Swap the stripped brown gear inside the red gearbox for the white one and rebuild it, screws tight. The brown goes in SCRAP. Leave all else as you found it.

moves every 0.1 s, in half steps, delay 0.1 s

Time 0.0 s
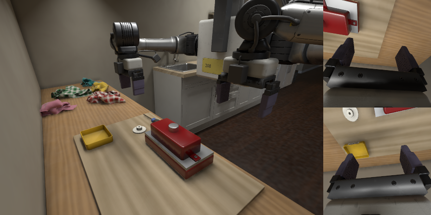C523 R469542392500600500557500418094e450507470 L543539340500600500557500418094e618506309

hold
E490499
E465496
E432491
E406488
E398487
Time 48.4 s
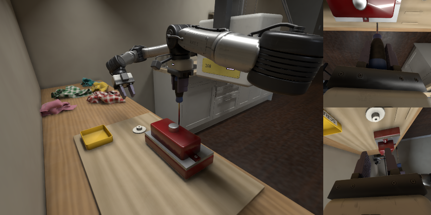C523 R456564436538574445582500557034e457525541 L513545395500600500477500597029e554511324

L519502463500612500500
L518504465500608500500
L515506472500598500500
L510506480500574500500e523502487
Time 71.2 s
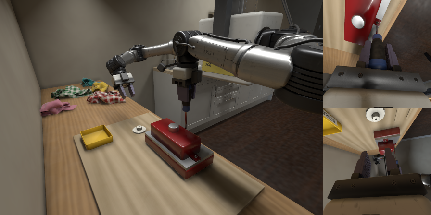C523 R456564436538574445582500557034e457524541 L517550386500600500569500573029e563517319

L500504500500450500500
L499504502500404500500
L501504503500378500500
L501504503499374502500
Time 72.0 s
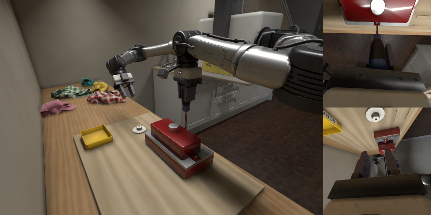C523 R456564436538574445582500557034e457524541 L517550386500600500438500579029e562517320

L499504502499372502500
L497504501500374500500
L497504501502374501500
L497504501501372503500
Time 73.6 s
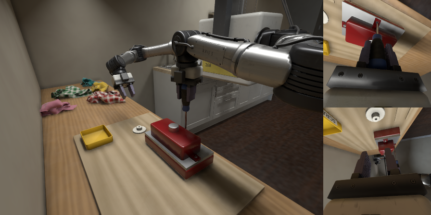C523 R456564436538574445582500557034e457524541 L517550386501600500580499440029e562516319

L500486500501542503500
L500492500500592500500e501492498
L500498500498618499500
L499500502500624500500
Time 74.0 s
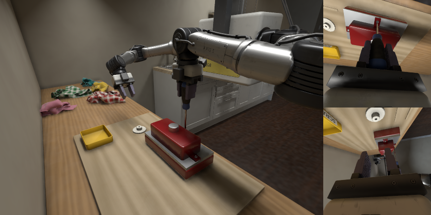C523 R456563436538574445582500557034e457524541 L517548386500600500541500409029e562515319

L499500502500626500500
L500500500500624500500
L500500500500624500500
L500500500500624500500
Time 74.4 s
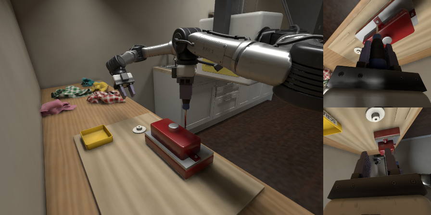C523 R456564436538574445582500557034e457524541 L517548386500600500455500411029e562516320

L500498500500624500500
L502498501499626502500
L502500501499626502500e500496500
L502500501500626500500
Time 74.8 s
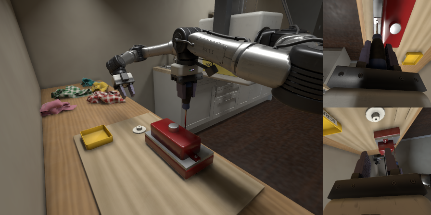C523 R456564436538574445582500557034e457524541 L517548387500600500402500478029e562517320

L501500498498624499500
L500500500500624500500
L500500500500624500500e505480496
L500500500500626500500e505472494
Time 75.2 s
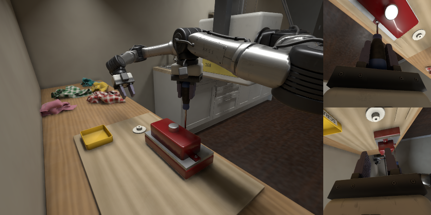C523 R456564436538574445582500557034e457524541 L517548387500600500421500561029e562516320

L501498498499626502500
L501500498500626500500
L501498498500624500500
L498500499500624500500e500502500
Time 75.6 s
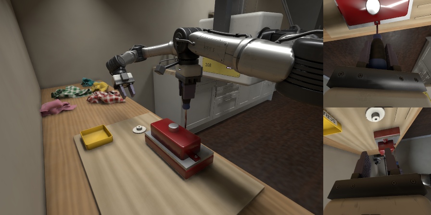C523 R456564436538574445582500557034e457524541 L517548386500600500497500600029e563514319

L500502500500624500500
L500504500500616500500
L500512500500576500500
L500514500500532500500
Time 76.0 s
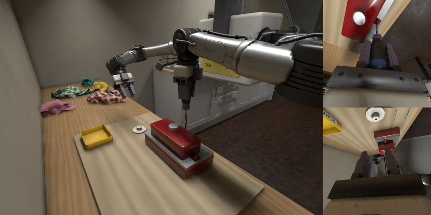C523 R456564436538574445582500557034e457524541 L517549386500600500566500575029e563516319

L500512500
hold
hold
L500506500500450500500
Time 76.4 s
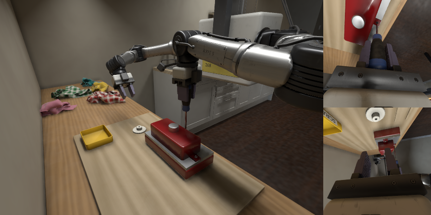C523 R456564436538574445582500557034e457524541 L517550386500600500568500573029e563516319

L500504500500402500500
L502504501500376500500e504496497
L502504501499374502500
L501504503500372500500
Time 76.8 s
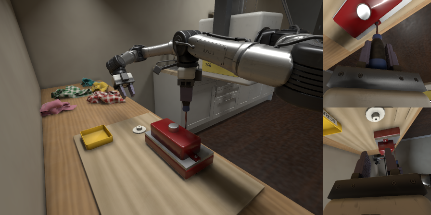C523 R456563436538574445582500557034e457524541 L517550386500600500500500600029e563515319

L499504502500372500500
L499504502500374500500
L499504502500374500500
L499504502502372501500e504498497
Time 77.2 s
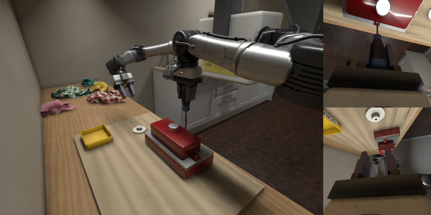C523 R456564436538574445582500557034e457524541 L517550386500600500423500564029e562516319

L499504502502372501500
L499504502501372503500
L497504501500372500500
L497504501500374500500
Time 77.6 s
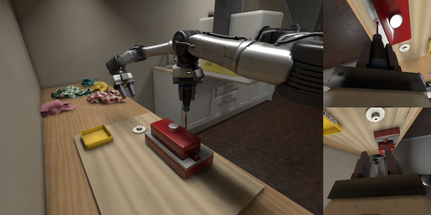C523 R456564436538574445582500557034e457524541 L517550386501600500402501480029e562515319

L497504501501374503500e500500500
L499504502501372503500
L498504499501372503500
L498504499499374502500
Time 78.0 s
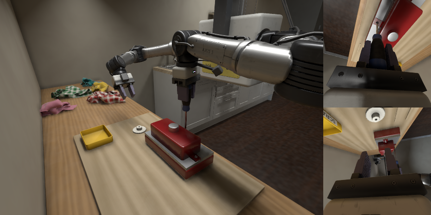C523 R456563436538574445582500557034e457525541 L517550386500600500453500412029e562515319

L498504499499374502500
L498504499499374502500
L498504499501372503500
L498504499499372502500e505496496
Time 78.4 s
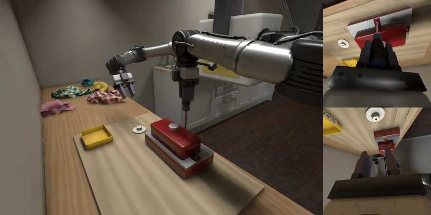C523 R456564436538574445582500557034e457525541 L517550386501600500538500407029e562514319

L498502499499380502500
L500494500499422502500
L501484498
L501478498499508502500
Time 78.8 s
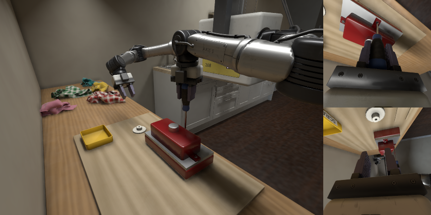C523 R456564436538574445582500557034e457525541 L517549386500600500581500442029e563513319

L502480496500532500500
L508484489500558500500
L517484480500580500500
L527490469500598500500
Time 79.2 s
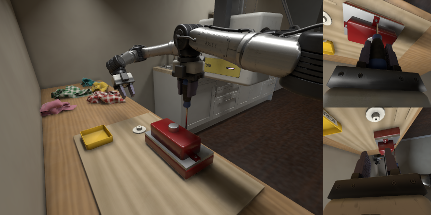C523 R456564436538574445582500557034e457524541 L519545384500600500555500416029e565512318

L533496463500606500500
L536498458500610500500e557504478
L537500459498612499500e559502477
L537500459498610499500e560500480
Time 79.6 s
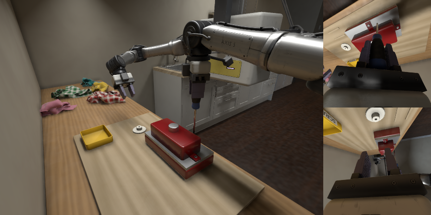C523 R456564436538574445582500557034e457524541 L526544376499600500482500402029e577513313

L537500459500610500500
L537500456500610500500
L536500458498610499500
L526500459498610499500
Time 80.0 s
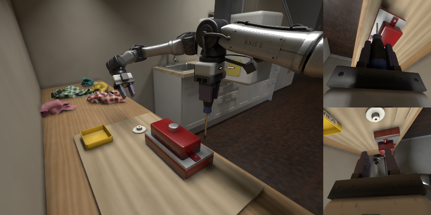C523 R456564436538574445582500557034e457524541 L534544367500600500418500443029e590514310

L512500464500612500500
L490502468500612500500
L472502472500610500500
L457504475500610500500
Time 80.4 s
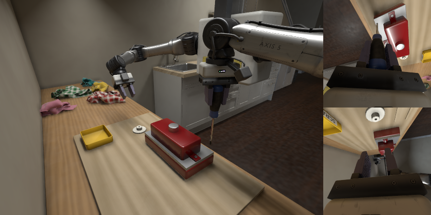C523 R456564436538574445582500557034e457524541 L533545360500600501401500517029e594516309

L451504477499610502500e476504503
L455506479499606502500e475500505
L461506480499596502500
L472506485500572500500
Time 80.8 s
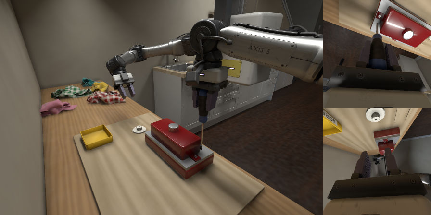C523 R456563436538574445582500557034e457524541 L524546356500600500438500579029e589516310

L483508493500548500500
L493504496500526500500
hold
hold
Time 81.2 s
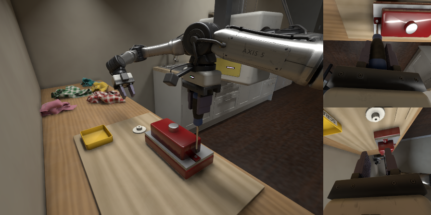C523 R456564436538574445582500557034e457524541 L521547355500600501458500591029e588517310

hold
L502504501
L502508501
L502512501
L500512500
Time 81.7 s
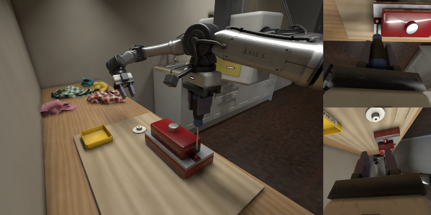C523 R456564436538574445582500557034e457524541 L522548355500600500458500591029e588518310

L500512500
L500510500
L500510500
L500508500
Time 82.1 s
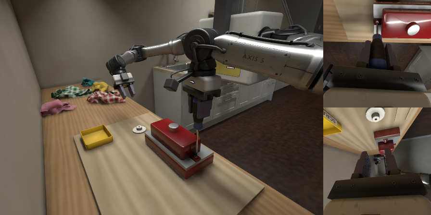C523 R456564436538574445582500557034e457524541 L522550355500600500458500591029e589519310

L500510500
hold
hold
L501500503
L501492503
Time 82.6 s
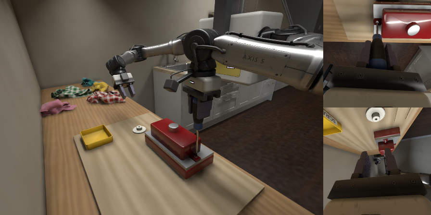C523 R456564436538574445582500557034e457524541 L522550355500600501458500591029e589519310

L499482502
L498478499
L499484497
hold
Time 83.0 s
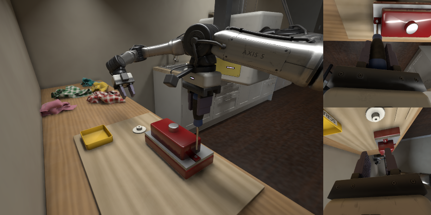C523 R456564436538574445582500557034e457524541 L522547355500600500458500591029e588518310

hold
hold
hold
L498504499
L496508498
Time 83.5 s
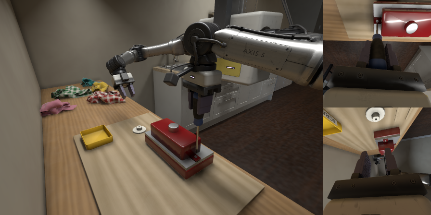C523 R456564436538574445582500557034e457524541 L522547355500600500458500591029e588518310

L496512498
L498512499
L500512500
L500510500
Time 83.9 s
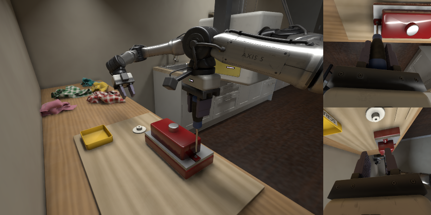C523 R456564436538574445582500557034e457524541 L521550354500600500458500591029e588519310

L500510500
L500508500
L500506500499500502500
hold
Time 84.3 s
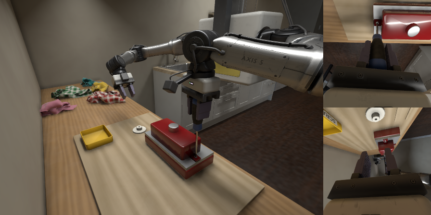C523 R456564436538574445582500557034e457524541 L521551354500600500458500591029e588520310

hold
L497504501500452500500
L499504502500402500500
L499504502499376502500e500500500
L499506502499374502500
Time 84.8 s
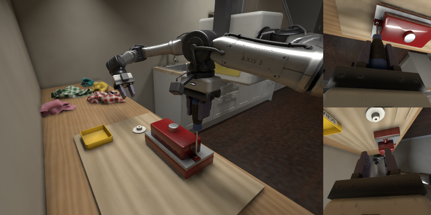C523 R456564436538574445582500557034e457524541 L521551354500600500424500565029e588520310

L497506501499374502500
L497506501499374502500
L497504501499374502500
L498504499499372502500e503500499
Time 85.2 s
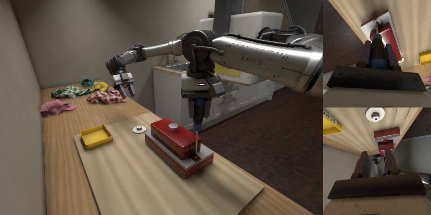C523 R456564436538574445582500557034e457524541 L521551355501600500401501483029e588520311

L498506499501374503500
L498506499501374503500
L498506499499374502500
L497506501499374502500
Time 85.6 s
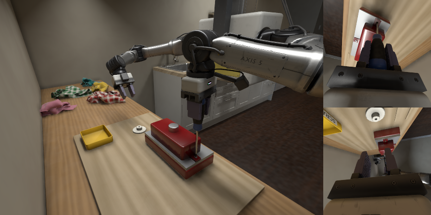C523 R456564436538574445582500557034e457524541 L521551354501600501450501413029e588520311

L498504499499372502500e505500498
L498504499498372504500
L498506499499372502500
L498506499499374502500
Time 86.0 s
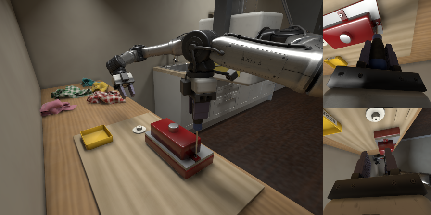C523 R456564436538574445582500557034e457524541 L521551354501600501536500407029e588521311

L499506497499374502500
L499506497499374502500
L499506497497374501500e503498499
L500504500497372501500
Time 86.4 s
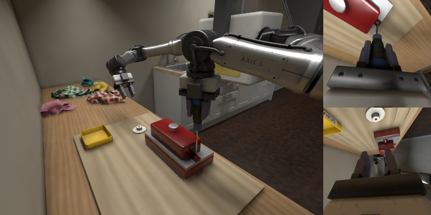C523 R456564436538574445582500557034e457524541 L521551354501600501595500468029e588521311

L500504500497372501500
L501504498497382501500
L501496498499424502500
L501488498499476502500
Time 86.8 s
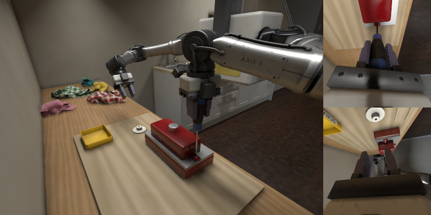C523 R456564436538574445582500557034e457524541 L521551354501600501587499549029e588521311

L498486499497542501500
L498492499497592501500
L497498501500618500500
L500500500500624500500e500496500
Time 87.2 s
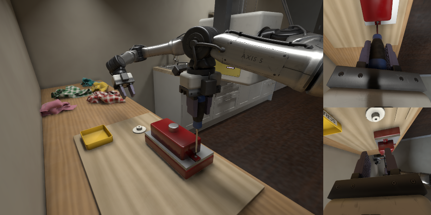C523 R456564436538574445582500557034e457524541 L521549354500600500599501514029e588521311

L500500500500624500500
L500498500500624500500
L499498502500624500500
L497500501500624500500
